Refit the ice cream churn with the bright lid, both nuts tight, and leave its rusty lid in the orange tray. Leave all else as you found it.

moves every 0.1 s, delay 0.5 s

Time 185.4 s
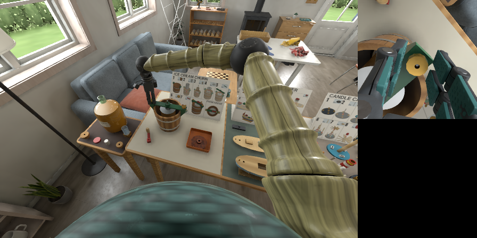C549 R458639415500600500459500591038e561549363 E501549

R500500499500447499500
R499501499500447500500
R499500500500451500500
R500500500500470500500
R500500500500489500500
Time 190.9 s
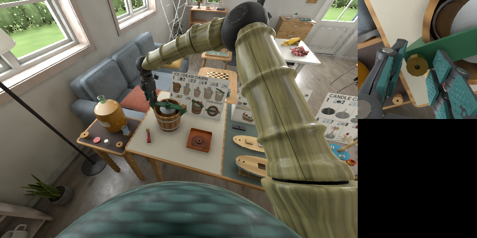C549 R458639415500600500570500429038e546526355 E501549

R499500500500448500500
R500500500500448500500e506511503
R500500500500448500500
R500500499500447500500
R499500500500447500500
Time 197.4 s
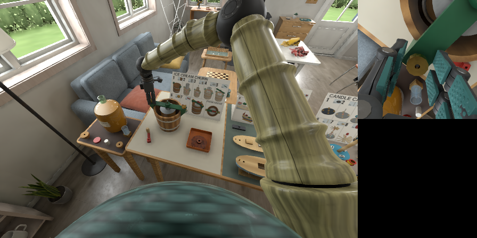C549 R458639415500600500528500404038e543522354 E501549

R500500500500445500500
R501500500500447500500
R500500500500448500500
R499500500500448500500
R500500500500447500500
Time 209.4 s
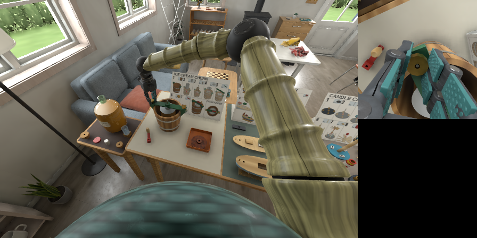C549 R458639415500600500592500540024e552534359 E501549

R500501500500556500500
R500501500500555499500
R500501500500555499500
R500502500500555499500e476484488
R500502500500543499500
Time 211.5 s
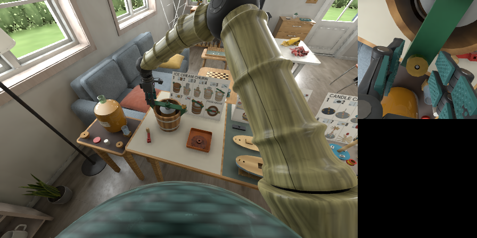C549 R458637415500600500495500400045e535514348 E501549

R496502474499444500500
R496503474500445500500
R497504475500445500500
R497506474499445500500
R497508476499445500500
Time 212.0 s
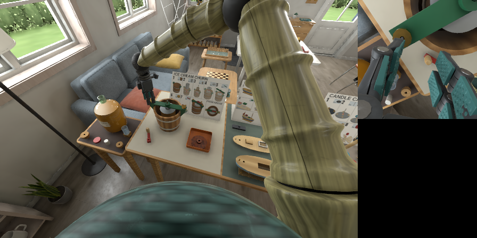C549 R457631404500600501565500424045e545512349 E501549

R497511476500444500500e511517508
R497512477500445500500e509517507
R496514478500445500500e508520508
R497516480499444500500e507524509
R498518482499445500500
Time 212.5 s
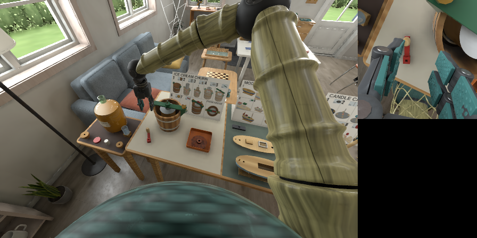C549 R455633390500600500598500518045e555520354 E501549

R498520484500445500500
R498521485500445500500
R498523487500444500500
R498524489500444500500
R499524491500445500500
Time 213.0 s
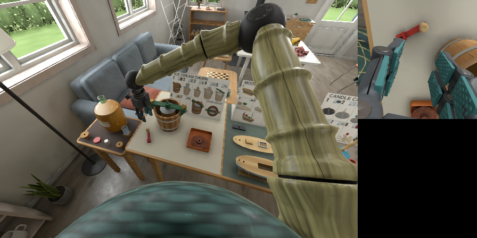C549 R454641378500600500534500594045e559531358 E501549

R499524493500446500500
R499524495500447500500
R499524497500449500500
R500524497500451500500
R500522497500464500500
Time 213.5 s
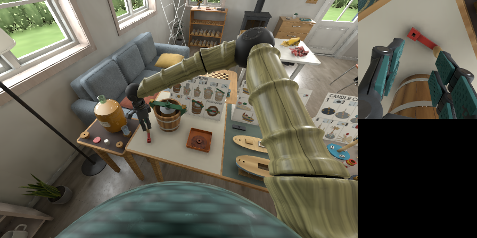C549 R453653371500600500436500577045e560545362 E501549

R499518499500479500500
R499511499500491500500
R500504500
hold
R501499500500500500500
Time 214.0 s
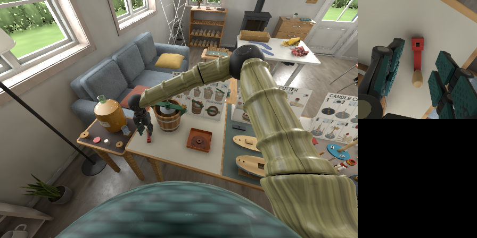C549 R453666369500600500400500493045e560556364 E501549

hold
R500501500
R500506500
R500512500
R500521500
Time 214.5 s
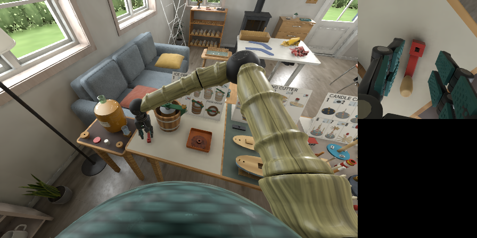C549 R452670369500600500402500481045e559558364 E501549

R500528500
R499527500
R499520500
R500515500501499500500
R500511500
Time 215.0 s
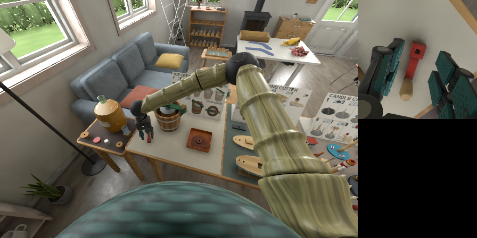C549 R453675369500600500402500480045e558561364 E501549

R500506499
hold
hold
R500500500500500500460
R500500500500500500460
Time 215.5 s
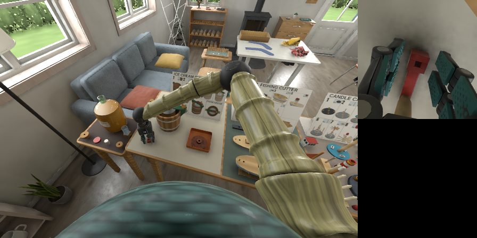C549 R452686369501600500402501480045e556568365 E501549

R500500500500500500461
hold
hold
hold
R500491500
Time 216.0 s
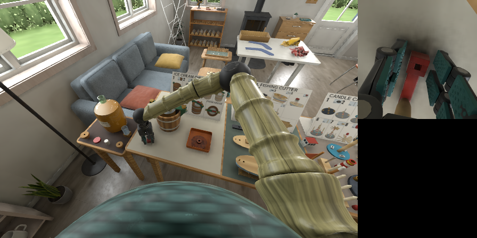C549 R453687369500600500402500480023e556568364 E501549

R500480500500501500500
R499463500500507500500
R500450500500514500500
R501441500500527500500
R501436502499538500500
R504435504499542500500
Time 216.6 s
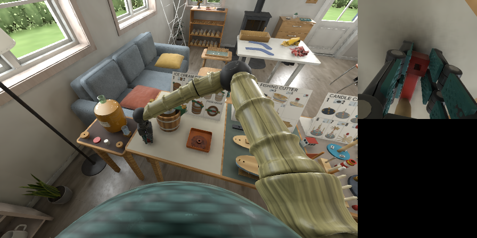C549 R453683369500600500402500480023e557566364 E501549

R507436508500543500500
R513438514500544500500
R519442520499544500500
R527451529499544500500
R533461536500544499500
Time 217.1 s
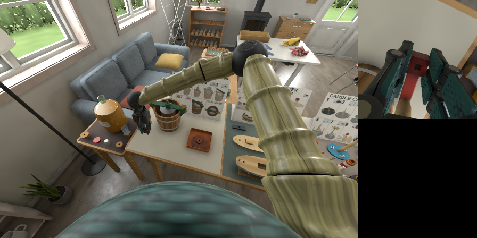C549 R453652370500600500406500533023e563545362 E501549

R539475542500543499500
R542487545500543500500
R542495545500541500500
R539498542500535499500
R529499531501523499500
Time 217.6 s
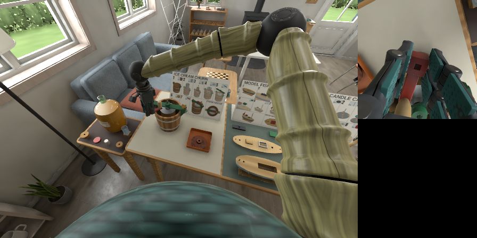C549 R465624383500600500460500592023e575526355 E501549

R518500519501510499500
R508499509501503499500
hold
hold
hold
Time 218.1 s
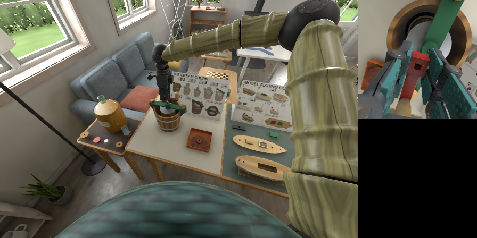C549 R485621405500600499525501597023e586523352 E501549

hold
R494506501500499500500
R489513502
R490519502500499500500
R494521501
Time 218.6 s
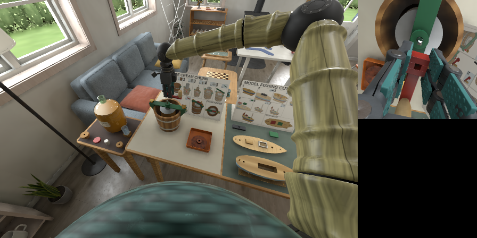C549 R488620407500600500528500596023e587523352 E501549

R499521500
R500518500
R500515500
R500512500
R500507499
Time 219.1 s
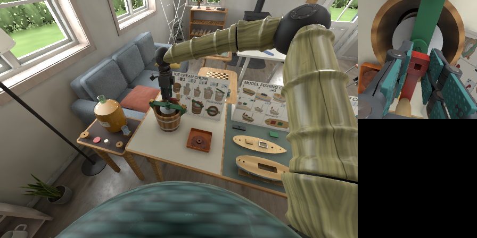C549 R484627408500600500527500596023e584526354 E501549

hold
hold
hold
R499500500500500500521
hold
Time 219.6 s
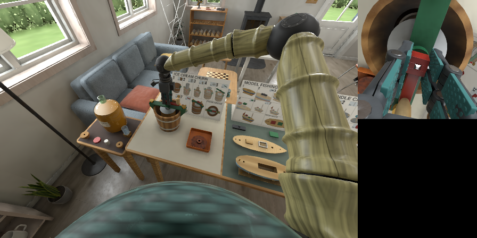C549 R484636408500600500527500596023e582532356 E501549

hold
R500500500
hold
hold
R500492499500500500534
R500483499
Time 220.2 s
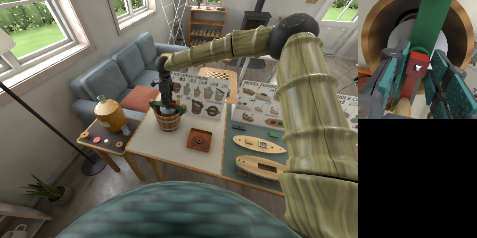C549 R484636408500600500527500596045e582532356 E501549

R500470500
R500460500
R503453497e505474489
R507452492
R518456481
R529465469
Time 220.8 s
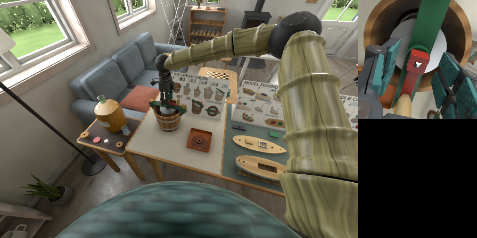C549 R484631408500600500527500596077e583528354 E501549

R536479464
R535491464
R526498472
R516500483
R507501492
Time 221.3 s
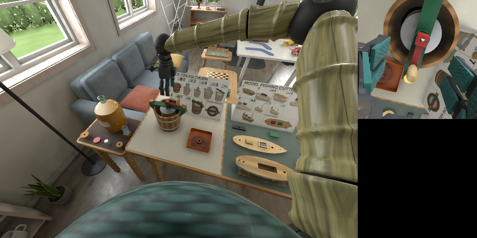C549 R490607402500600501527499596078e594514346 E501549

hold
R500501499
hold
hold
hold
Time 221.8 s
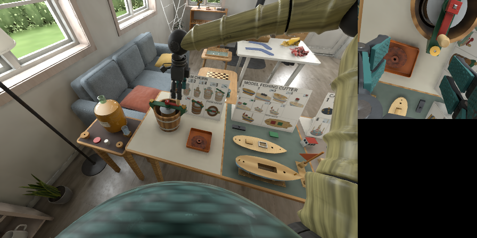C549 R504603388499600501527499596078e607510338 E501549

hold
hold
hold
hold
hold
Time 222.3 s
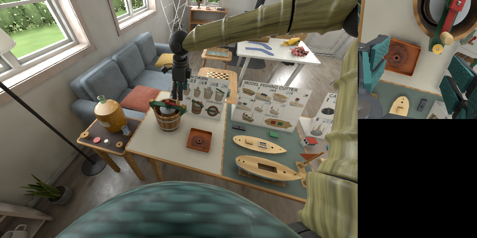C549 R504603388500600500527500596078e607510338 E501549

hold
hold
hold
hold
hold
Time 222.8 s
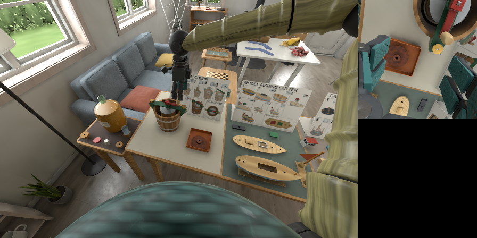C549 R504603388500600500527500596078e607510338 E501549

done
